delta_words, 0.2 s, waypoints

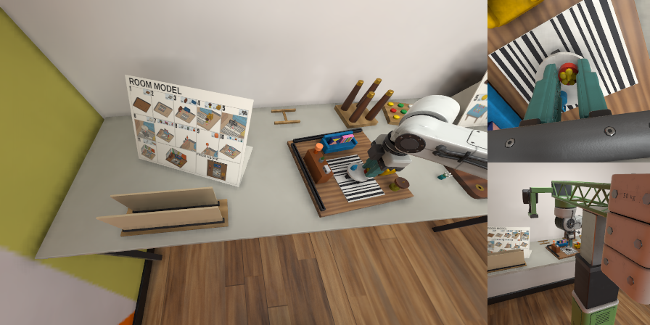R 414 477 277, 7 100 0, -9 0 -100, 21. Base. Head -3 57. Camera 561, 0 84 54, 100 0 0

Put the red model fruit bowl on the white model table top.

R down 6 tipaway 0 close 10 B500500500
